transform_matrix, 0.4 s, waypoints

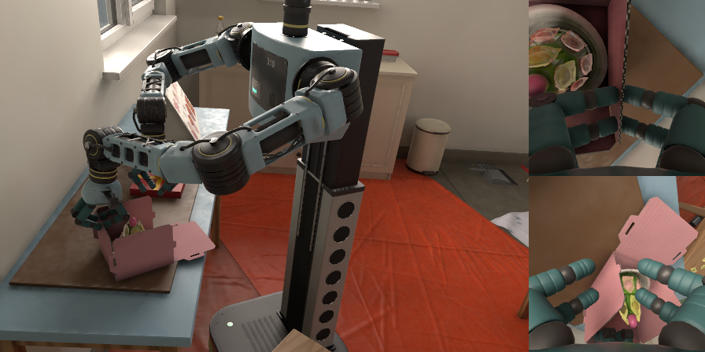R 387 -58 890, 4 22 -97, -63 76 15, 39, tips 19 -28 112, 19 27 111, -19 28 112, -19 -28 112. L 541 32 875, 15 2 -99, 97 16 15, 0, tips 19 9 106, 19 -4 104, -19 -5 104, -19 8 106. Base. Camera 579 951 1510, -39 -79 -48, -91 41 7
right matrix: -0.772 -0.635 0.038 0.387 -0.613 0.759 0.222 -0.058 -0.170 0.148 -0.974 0.890; gripper: 0.039; thumb: 0.019 -0.028 0.112; index: 0.019 0.027 0.111; middle: -0.019 0.028 0.112; ring: -0.019 -0.028 0.112
left matrix: -0.164 0.975 0.150 0.541 0.986 0.163 0.024 0.032 -0.002 0.152 -0.988 0.875; gripper: 0.000; thumb: 0.019 0.009 0.106; index: 0.019 -0.004 0.104; middle: -0.019 -0.005 0.104; ring: -0.019 0.008 0.106
base: 0.000 0.000 0.000

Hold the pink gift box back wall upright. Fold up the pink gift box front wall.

right matrix: -0.235 -0.933 0.273 0.325 -0.962 0.264 0.073 -0.025 -0.140 -0.245 -0.959 0.853; index: 0.019 0.028 0.112; middle: -0.019 0.027 0.112
left matrix: -0.162 0.975 0.151 0.540 0.987 0.160 0.026 0.033 0.001 0.153 -0.988 0.874; thumb: 0.019 0.006 0.105; index: 0.019 0.000 0.101; middle: -0.019 0.000 0.101; ring: -0.019 -0.002 0.097
